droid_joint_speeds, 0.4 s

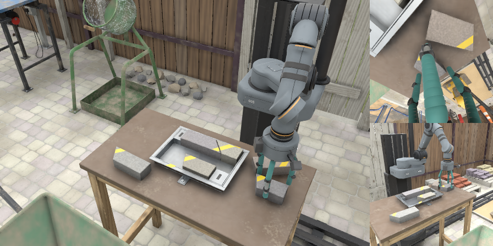R joints -55 48 23 120 -11 43 85, 460 168 41, 0 0 -100, -100 -2 0, 96. Torso joints 673. Camera 1208 308 853, -67 -41 -62, -51 86 -2

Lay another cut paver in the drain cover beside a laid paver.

[0.00, 0.00, 0.00, 0.00, 0.00, 0.00, 0.00, 0.45, 0.000]
